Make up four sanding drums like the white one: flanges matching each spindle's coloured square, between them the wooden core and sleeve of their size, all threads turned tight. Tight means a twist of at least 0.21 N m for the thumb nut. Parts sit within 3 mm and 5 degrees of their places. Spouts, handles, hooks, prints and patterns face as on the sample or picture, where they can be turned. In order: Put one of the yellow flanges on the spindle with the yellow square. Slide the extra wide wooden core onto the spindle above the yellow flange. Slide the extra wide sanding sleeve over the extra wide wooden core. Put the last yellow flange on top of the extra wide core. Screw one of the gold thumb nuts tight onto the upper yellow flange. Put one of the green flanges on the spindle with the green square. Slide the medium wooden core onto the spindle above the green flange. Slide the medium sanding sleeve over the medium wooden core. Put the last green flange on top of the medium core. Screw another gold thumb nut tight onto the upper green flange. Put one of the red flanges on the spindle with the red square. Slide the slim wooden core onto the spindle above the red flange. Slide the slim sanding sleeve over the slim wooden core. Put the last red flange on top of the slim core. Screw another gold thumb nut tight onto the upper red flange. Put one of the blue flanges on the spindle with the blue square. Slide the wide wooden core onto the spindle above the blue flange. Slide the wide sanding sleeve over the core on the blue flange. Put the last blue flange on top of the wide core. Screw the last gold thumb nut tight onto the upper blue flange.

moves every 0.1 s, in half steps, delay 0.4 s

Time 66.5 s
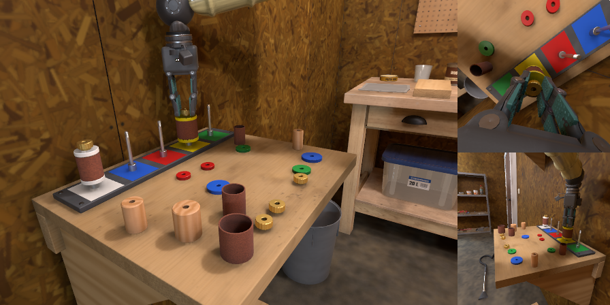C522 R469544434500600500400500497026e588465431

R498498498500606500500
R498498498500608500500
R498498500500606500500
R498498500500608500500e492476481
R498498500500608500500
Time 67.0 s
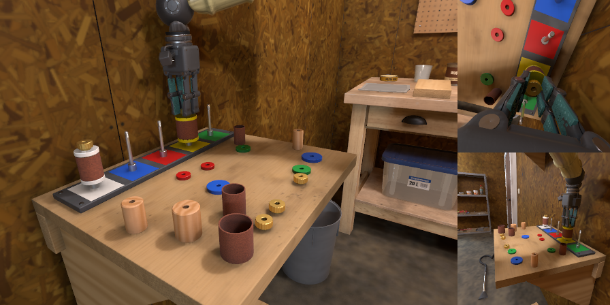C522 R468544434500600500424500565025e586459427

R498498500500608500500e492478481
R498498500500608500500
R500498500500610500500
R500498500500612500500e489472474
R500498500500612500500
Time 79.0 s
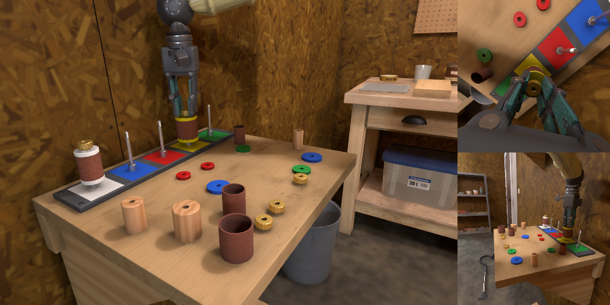C522 R469544434500600500402500517026e587461429

R498500500500606500500e493480485
R498498500500608502500
R498498500500606502500
R498498500500606500500e493480483
R498498500500610500500
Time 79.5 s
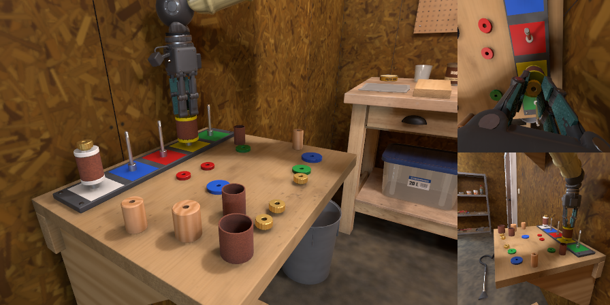C522 R468544434500600500457500590025e585457426

R500498500500612500500
R500498500500612502500e491472477
R500498500500612502500
R500498500500612500500
R500498500498610500500e489476474
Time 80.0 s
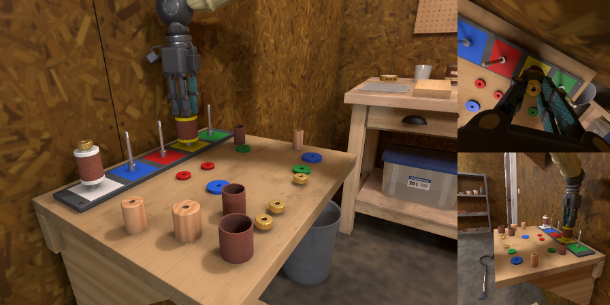C522 R468544434501600500552500585025e583451421

R500498498500594502500
R500498500500578500500
R500498500500560500500e493486483
R500498500500548500500
R500498500502542500500
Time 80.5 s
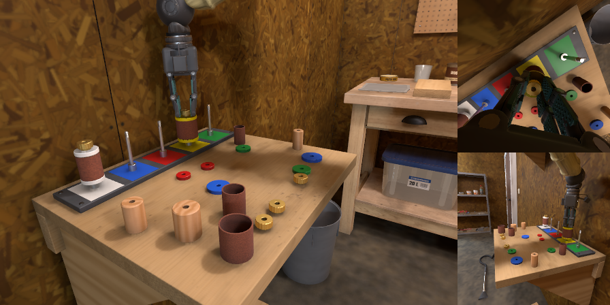C522 R469544435500600499600500501026e580444414

R500498500502542500500
R500498500500542500500
R502498500500542502500e498490490
R502498500500544500500
R502498500500544500500
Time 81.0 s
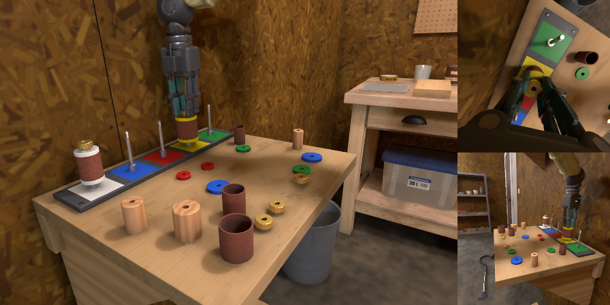C522 R469544434501600500589499454026e577440409

R502498498500542500500
R502498498502540500500
R502498498500540500500e493492487
R502498498500540500500
R502498498500532500500
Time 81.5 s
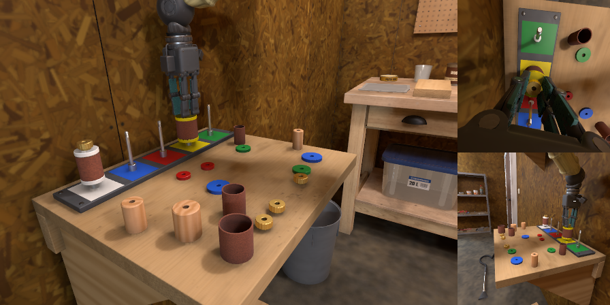C522 R469544434500600499565500424026e576438406

R502498498500522500500
R502498498
R502498498500504500500
hold
hold
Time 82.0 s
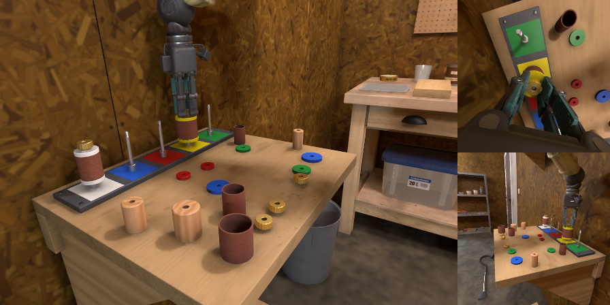C522 R469544434500600500538500407025e574435402

R502498498500540500500e491494485
R502498498500574500500
R501498496500564498500e475484454
R501498496500534498500
R501498496500514500500
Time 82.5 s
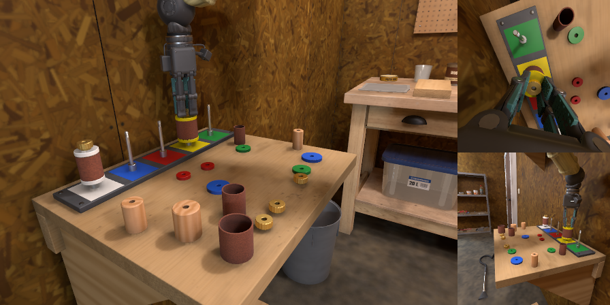C522 R469544434500600500532500405025e574435401

hold
hold
R502498498500500500514
hold
hold
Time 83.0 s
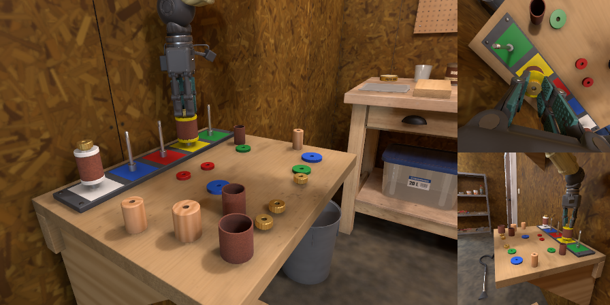C522 R469544434500600500494500400025e570433394

hold
R500496498e496498489
R500490498500498500500e493494483
R502482498500488500500e495490483
R504476497502474500500e504486491
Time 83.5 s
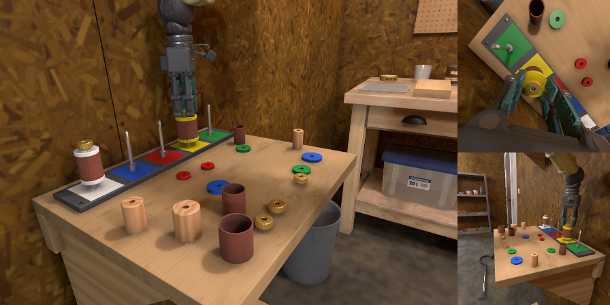C522 R469544434500600500494500400039e570432394

R509474496502464500500e515486505
R518472497500462500500e525482513
R528478497500462500500e532478516
R537484493500462500500e538476519
R545494489500462500500e543476522
